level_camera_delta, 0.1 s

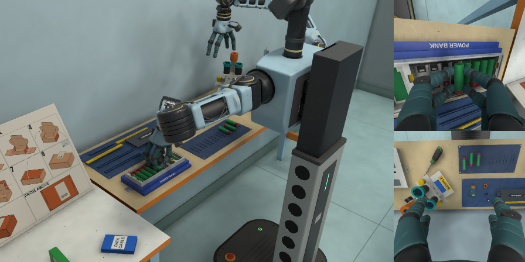R 126 584 1684, 0 100 0, -66 0 -75, 112, tips 19 -66 131, 19 66 131, -19 66 131, -19 -66 131. L -124 858 1208, -23 94 -25, -61 -34 -71, 12, tips 19 13 131, 19 -15 131, -19 -15 130, -19 13 131. Base. Camera 901, 2 51 86, 100 -3 0

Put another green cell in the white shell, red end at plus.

R500500500500500500500 L500508500500500500488t500494498i500512495m500512496r500490496 B500500500
